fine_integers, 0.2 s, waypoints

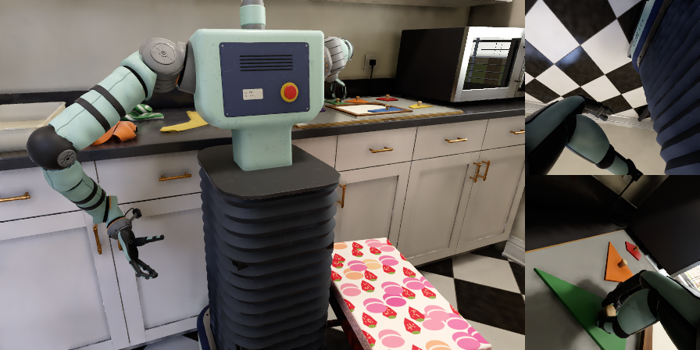R 590 -624 944, 0 -4 -100, 9 -100 4, 11, tips 13 25 104, 19 49 106, 3 49 105. L -40 306 674, -58 -81 -4, 37 -31 88, 81, tips 13 10 103, 18 -89 104, 3 -89 105. Base. Camera -840 304 1201, 87 -32 -37, -35 -94 0
59035,-62378,94384,30993,1356,-48,1115,1302,2538,10441,1863,4947,10559,312,4879,10488,-4001,30564,67358,16798,-1025,-8627,8060,1270,1028,10333,1783,-8899,10428,339,-8948,10526,0,0,0

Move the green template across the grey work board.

59003,-62364,94466,31015,1332,-46,2042,1302,2038,10441,1863,5647,10559,312,5579,10488,-4014,30577,67353,16796,-1029,-8625,8060,1269,1028,10332,1784,-8899,10428,339,-8948,10526,25,-2,-1
